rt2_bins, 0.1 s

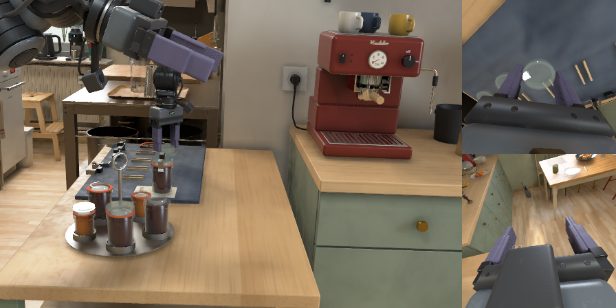R 527 -291 1228, 93 -9 -36, -10 -100 0, 94. L 384 605 871, 0 1 -100, -70 -71 0, 57. Base. Camera 544 -961 1302, 3 96 -28, 100 -1 4

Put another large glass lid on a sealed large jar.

0 128 128 128 128 128 128 0 125 115 140 128 129 132 113 128 128 128
